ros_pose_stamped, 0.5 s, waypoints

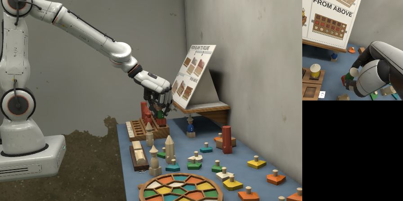R 594 108 139, 6 18 -98, 95 -32 0, 10, tips 22 44 176, 22 87 178, 9 64 89, -14 60 80, -31 59 73. Base. Camera 398 -1310 433, 11 98 -17, 99 -12 -8
pose: {position: {x: 0.5944, y: 0.1079, z: 0.1386}, orientation: {x: -0.810, y: -0.579, z: -0.076, w: 0.057}}
gripper: {position: 0.0100}
thumb: {thumb_x: 0.0218, thumb_y: 0.0442, thumb_z: 0.1760}
index: {index_x: 0.0224, index_y: 0.0870, index_z: 0.1777}
middle: {middle_x: 0.0095, middle_y: 0.0639, middle_z: 0.0890}
ring: {ring_x: -0.0141, ring_y: 0.0601, ring_z: 0.0799}
little: {little_x: -0.0310, little_y: 0.0592, little_z: 0.0725}
base: {forward: 0.0000, left: 0.0000, turn_left: 0.000}

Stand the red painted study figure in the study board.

pose: {position: {x: 0.5712, y: 0.1371, z: 0.1381}, orientation: {x: -0.941, y: -0.326, z: -0.088, w: 0.033}}
gripper: {position: 0.0000}
thumb: {thumb_x: 0.0225, thumb_y: 0.0563, thumb_z: 0.1726}
index: {index_x: 0.0242, index_y: 0.0746, index_z: 0.1738}
middle: {middle_x: 0.0094, middle_y: 0.0639, middle_z: 0.0889}
ring: {ring_x: -0.0141, ring_y: 0.0596, ring_z: 0.0804}
little: {little_x: -0.0301, little_y: 0.0587, little_z: 0.0729}
base: {forward: 0.0001, left: -0.0002, turn_left: 0.000}
